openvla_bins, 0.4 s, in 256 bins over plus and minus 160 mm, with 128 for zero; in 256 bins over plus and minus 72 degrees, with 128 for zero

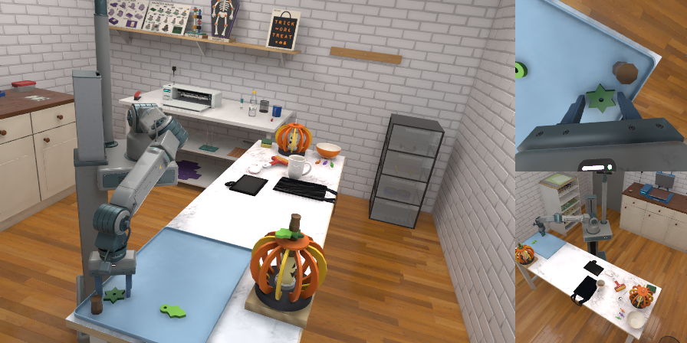R -383 325 1003, -11 92 37, -97 -2 -25, 60. Base. Camera 738, 11 -92 -38

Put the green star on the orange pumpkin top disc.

128 128 129 127 128 128 83 128 128 128
